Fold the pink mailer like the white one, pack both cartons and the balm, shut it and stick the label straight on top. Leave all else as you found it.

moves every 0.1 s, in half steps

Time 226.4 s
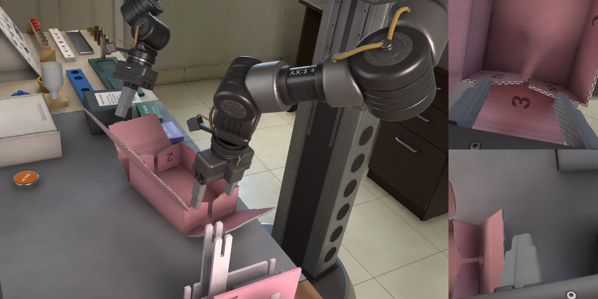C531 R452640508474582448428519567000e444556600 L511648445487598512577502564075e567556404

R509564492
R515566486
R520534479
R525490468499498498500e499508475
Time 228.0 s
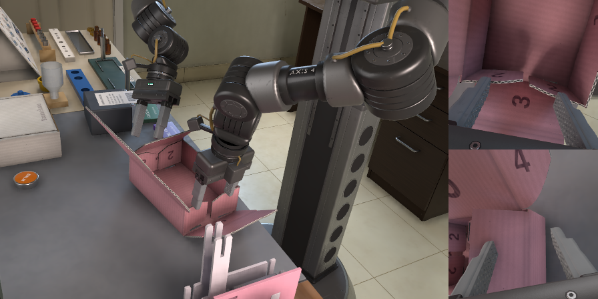C531 R472638483486578439424532557064e448567581 L511648445487598512577502564075e567555404

R509550480489492490500
R508548486495496496494
R509542488502502503480
R512538493511510514500
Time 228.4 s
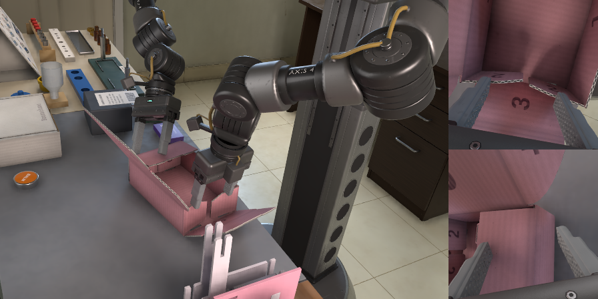C531 R474647479492575434424538552075e452571580 L511648446487598512577502564075e567556405

R513536494516518523475
R508528498522522524500e534534451
R504524500526524524496e531528443
R499522498526524524500
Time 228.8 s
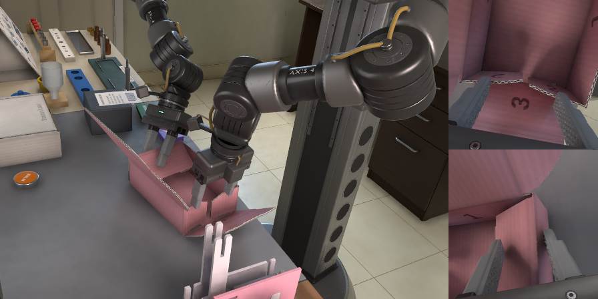C531 R476652478473580446427520565046e458577571 L511648446487598513577502564075e567556405

R500530500528524523497
R498534501524522520500
R498536501522520517490
R493526507516514514488
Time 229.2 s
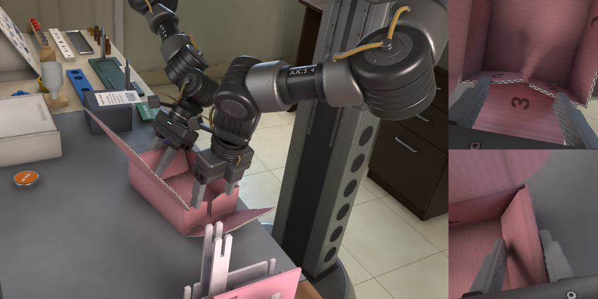C531 R475657479456582462435501576039e465582561 L511648446487598513577502564075e567556405

R494516509508508509490
R488508512500504507490
R486506516498502504490
R485508514500502504490
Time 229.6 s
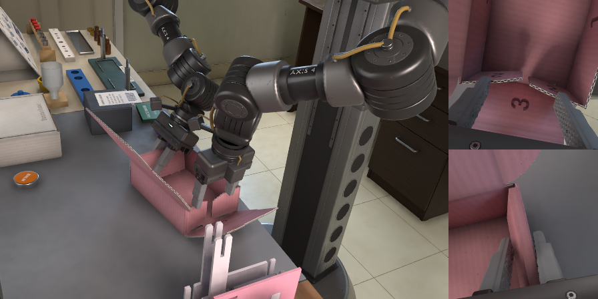C531 R475658481452580465438497578023e464581559 L512648446487598513577502564076e567556405

R487508510503504505490
R489508509505504504490
R491508508505504504491
R491508505506504506493
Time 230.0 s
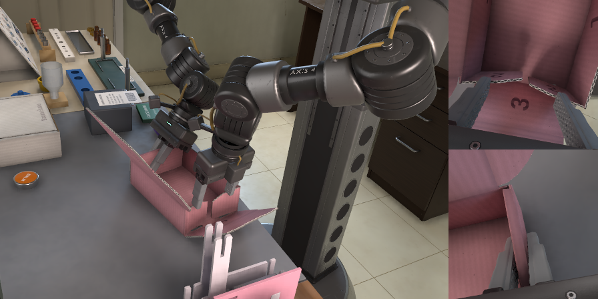C531 R474658482452580464437498578011e463580560 L512648446487598513577502564076e567556405

R495508503506504506495
R495508503505504504495
R495508503505506504495
hold
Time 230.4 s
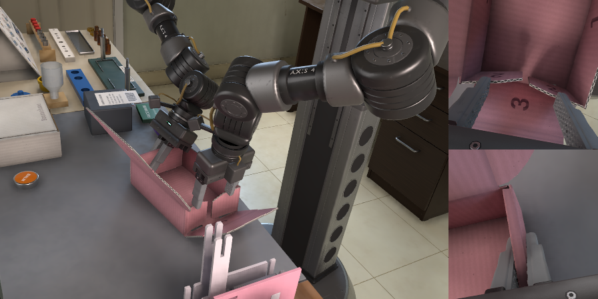C531 R474658482452580463437498577009e463580560 L512648446487598513577502564076e567556405

hold
R492514502508506505509
R492520502
R492526502507506503500
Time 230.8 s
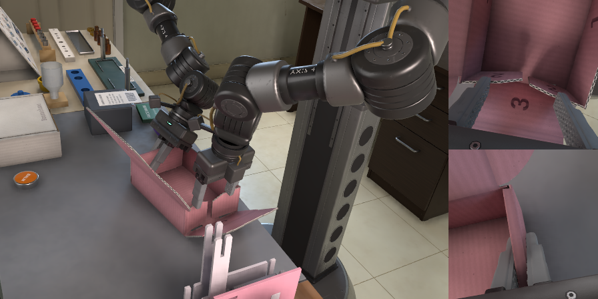C531 R474658482452580463437498577009e463580560 L512648446487598512577502564075e567555405

R492530502505504504500
R492534502
R491534501505504504509
R493524500
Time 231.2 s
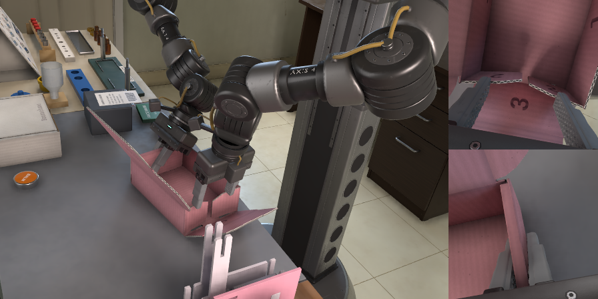C531 R474660482452580464437497577011e464581560 L512648446487598513577502564075e567556405

hold
hold
R492508498499502503510 L505478497497500502460
R493498497499502503503 L509442492494496506460
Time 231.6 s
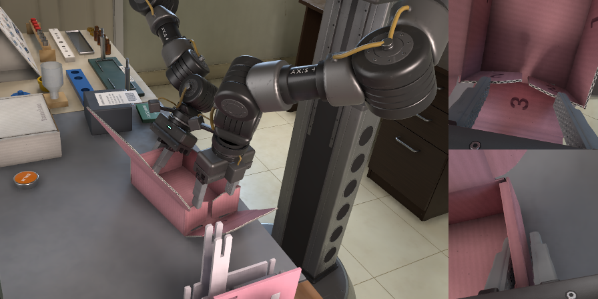C531 R474661482453581465437497577021e465581561 L512647446487598512577502564076e567555404

R492496495498502504500 L513428487497486511460
L520440487502476511460
L527458486508466509460
R497500499497500502486 L526468484511462510464
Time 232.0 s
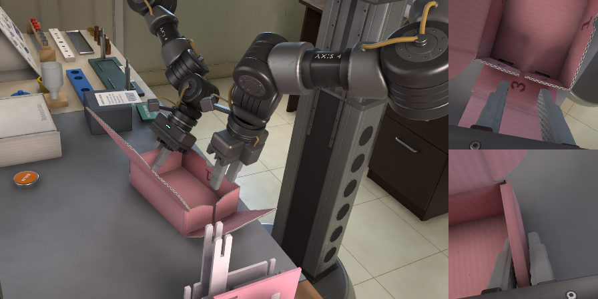C531 R473660482452580465437497578014e464581561 L516635444479597510567507574028e575551398

R497500499498500501500 L526476482512460512500
L525478483512460512500e570496476
L526482482512460512500e570496481
L522484479512462512500
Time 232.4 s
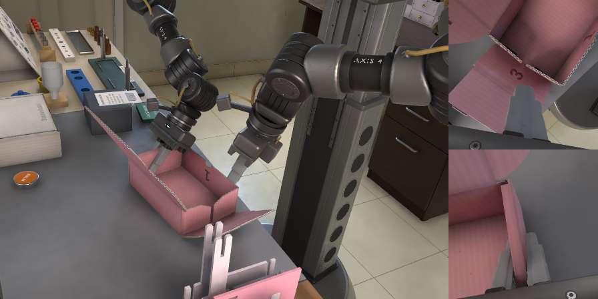C531 R473660482453580464437498578009e463581561 L520631441471595511548505588000e588550393

R500502500 L520490476512460512500
L519494474510460513500
L518498475510460513500
L518500472510460513500
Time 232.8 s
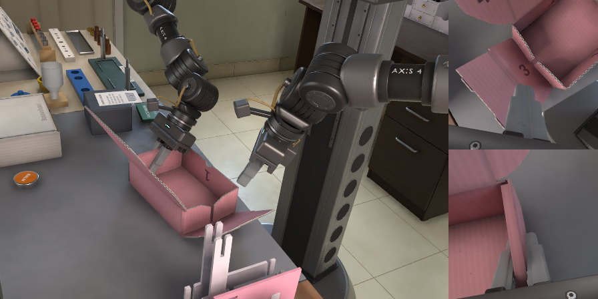C531 R473660482453580464437498578009e464581561 L524629435459591508520501598000e602551392

L516506472510460513500
L515510467509460511500
L513514468509462511500
L511516465509460511500
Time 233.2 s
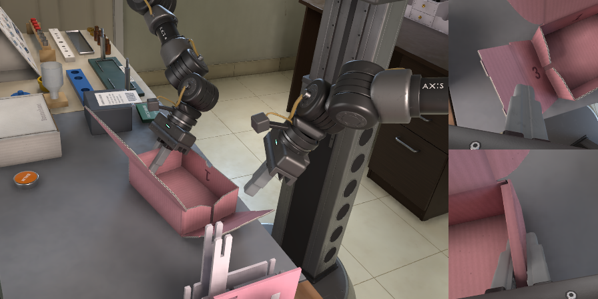C531 R473660482453580464437498578009e464581561 L527630430452588503497495600000e613553393

L511522465509460511500
L510524463509460511500e539512514
L509528462509460511500e533514515
L507532461508460509500e527518517
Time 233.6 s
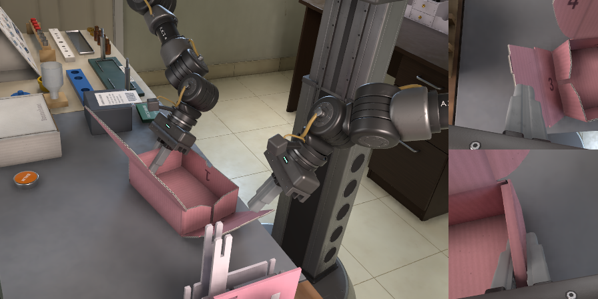C531 R473660482453580464437498578009e464581561 L529635423446584493468487594000e621556396

L507536461508458509500e520524521
L505538462507460507500
L503526475504474507500
hold
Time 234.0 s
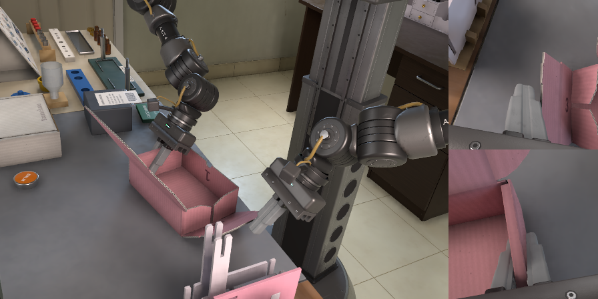C531 R473660482453580464437498578009e464581561 L530642416445582484447481583000e624560399

hold
hold
L491532501500504500500
L482560502500506500500
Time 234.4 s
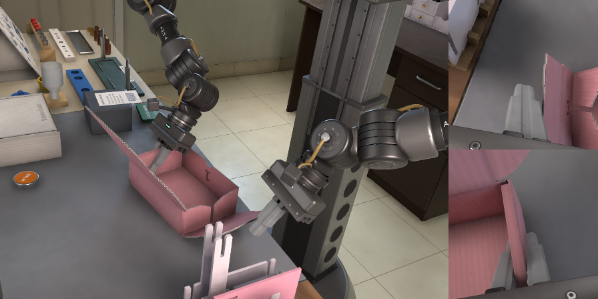C531 R473660482453580464437498578009e464581561 L530643415444581484447481583000e624561400

L477560509
L478532518
L475492532502502499500
L468460540503502501500
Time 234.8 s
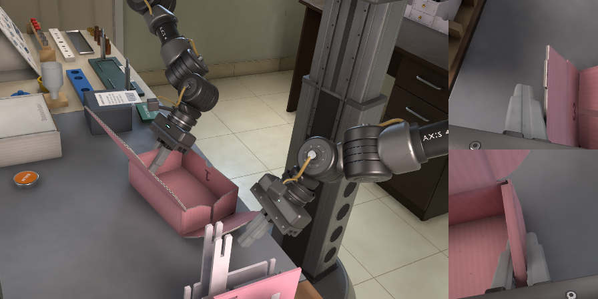C531 R473660482453580463437498578009e464581561 L526651418444582485449480584000e619566403

L461440547504502502500e472494489
L460440550504502502510
L459448548504502502509
L458460547504502502521
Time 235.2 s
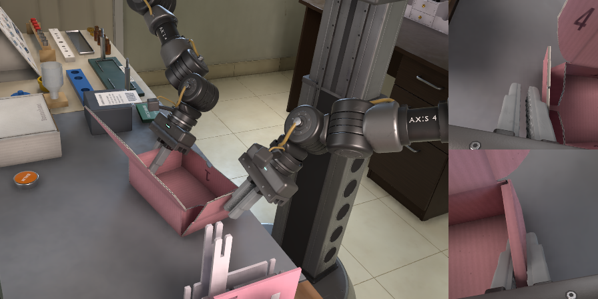C531 R473660482453580464437498578009e463581561 L518640428443581488451478584010e614566402

L460472546502502503500
L462482545504504502528
L464494541508508505500
L466504533511510510522e483508506
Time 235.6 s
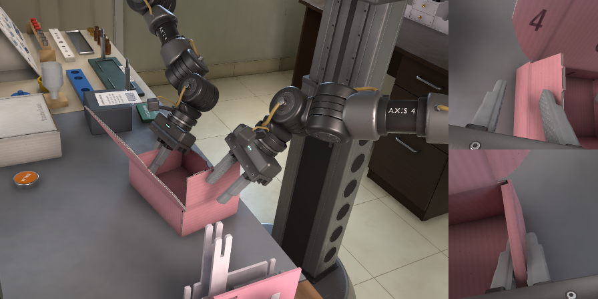C531 R473660482453580464437498578009e463581561 L511636436441580492454474585040e607569404

L470520528513510511500
L471532525515512512523
L476544519513510511500
L484550512511510510500
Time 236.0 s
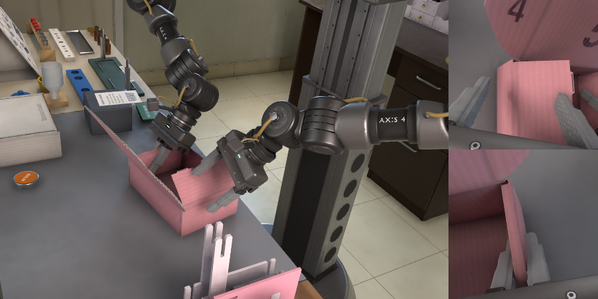C531 R473660482453580464437498578009e463581561 L505641441435576503462464585077e605571406

L489548509504504502493
L494542509496498498479
L496538512484488493500
L498536513475482490478
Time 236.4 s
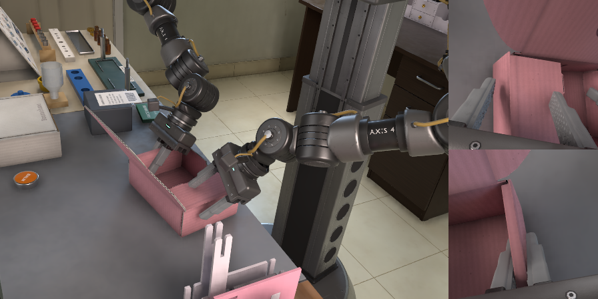C531 R473660482452580464437498578009e463581561 L504649443434576502462464585057e603576411

L499528510472478484500e464532541
L501524506471478480496
L500524500472476477500
L501528497472476477497
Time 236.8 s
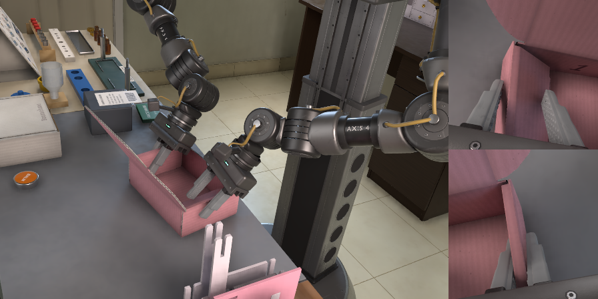C531 R473660482452580463437498578009e463581560 L503654444445580479447485583046e596582419

L503534498475478478500
L504532495478480483488
L508524490483486487500
L508514490490492495490
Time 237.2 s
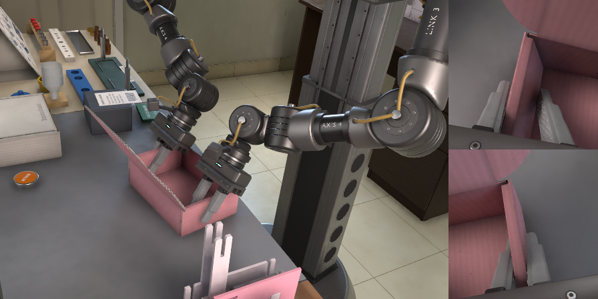C531 R473660482452580463437498578009e463580561 L504658443457582461436503577033e587584425

L511508487494496501490
L513506483495498503490
L511506484496498500490
L509506485495496499490
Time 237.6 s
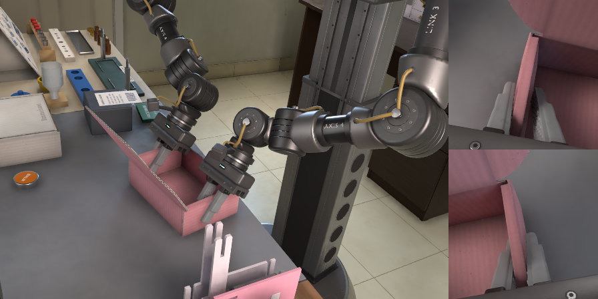C531 R473660482453580463437499577009e463581561 L506658442456580460436503577020e588583422

L507508489493496497490
L504508491495496496492
L501508495495496496494
L500506496495496496495
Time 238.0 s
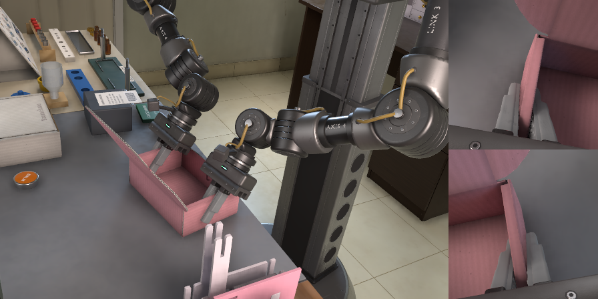C531 R473660482453580463437499578009e463581561 L507658441455580460436503577010e588583422

L500506496495496496495
L501506495495496496495
hold
hold
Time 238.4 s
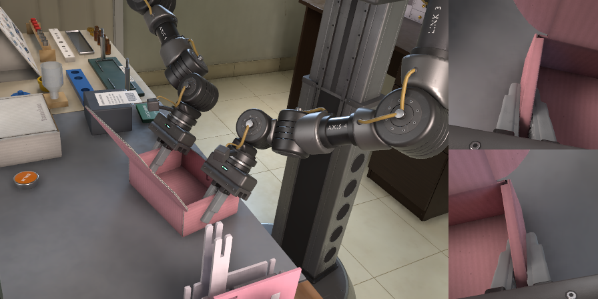C531 R473660482453580463437499577009e463581561 L507658441455580461436502577009e588582422

R501496502504506502515 L501512495494494494509
R504486502505510504500 L500518493
R509456506 L500524493495496496500
R516430511 L500524496499498498509
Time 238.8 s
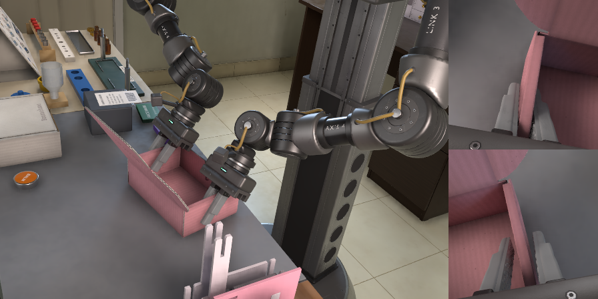C531 R475655483450580466440496580024e463581560 L507660441456580459435503576011e588583423

R517414516 L500524496
R518418515 L500522496e489500505
R511446510 L500520496
hold
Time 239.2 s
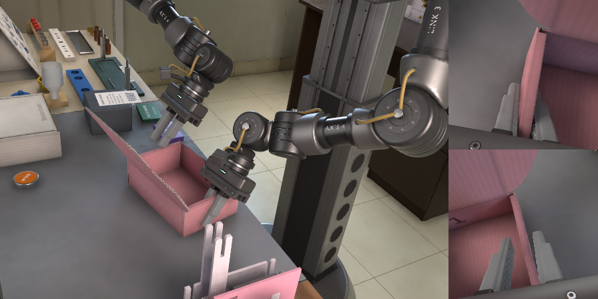C531 R478642486450580466440496580024e458576561 L507661441457581460435503576011e588583423

hold
R498500497
hold
hold
hold
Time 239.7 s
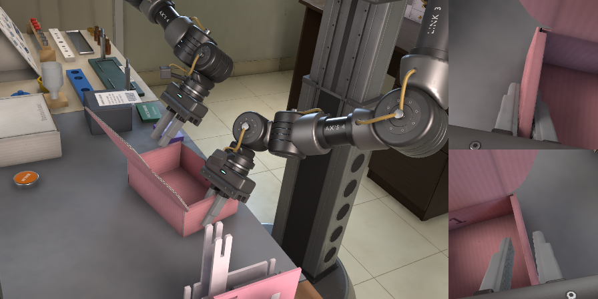C531 R478642486450580467440496580024e458576561 L507661441458582460435503576011e588584423

hold
hold
R496502498
hold
R496502498
R498502497
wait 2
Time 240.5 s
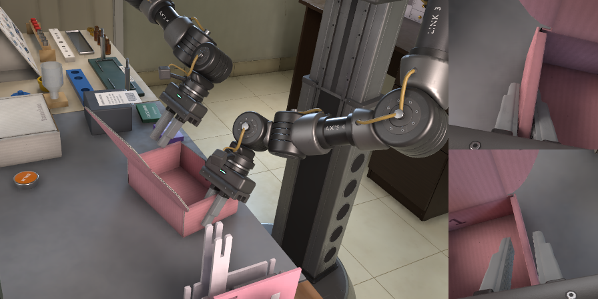C531 R478642485450580467440496580024e458576561 L507661441458582460435503576011e588584423

R500486535502504492540 L497500495495500503513
R503470571501506483540 L500480496
R505468600503510477540 L508442505
R507478608500514477540 L518408517496502505540
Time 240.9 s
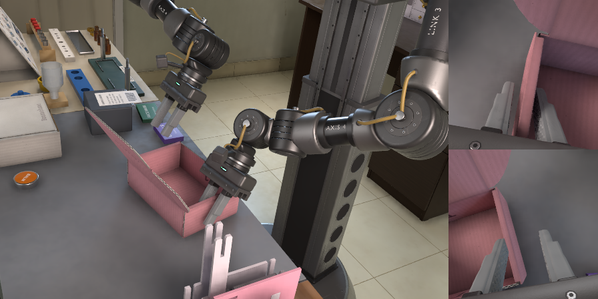C531 R478638493455584469442499581038e458577575 L507659440458581460435504576023e588582421

R508498610501516478540 L523400519498506504540
R507514608505516481540 L519412507499510503528
R505532600508512483539 L512432493501520502500
R503546597511510487500 L507446481502530503500
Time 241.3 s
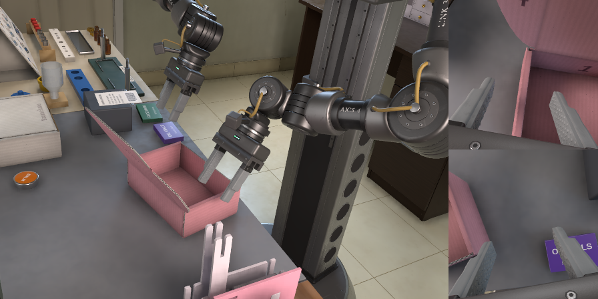C531 R480639516466591476451505587075e467581599 L511640443454580462440503580066e591576413

R504558591513506490500 L506454475503538505500e590492478
R504560584513502494500 L507452473503540505500e587490482
R501544556511500498500 L502448468501540506500e570480476
R496520524 L499448468500538504500e545464466
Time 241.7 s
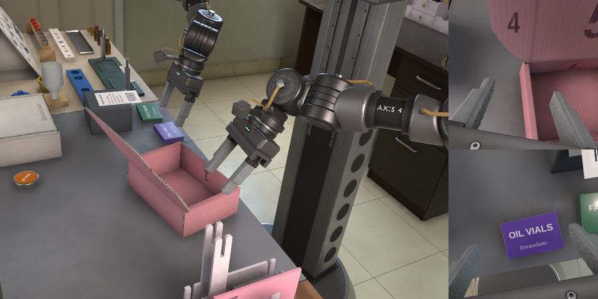C531 R481649532470594484454501589103e486584616 L512630438443579477463500593066e607574409

L494448464500538504500e524448455
L489448460499538503500e511440449
L487448459498540501500e501436448
L484448458497540499500e489434451
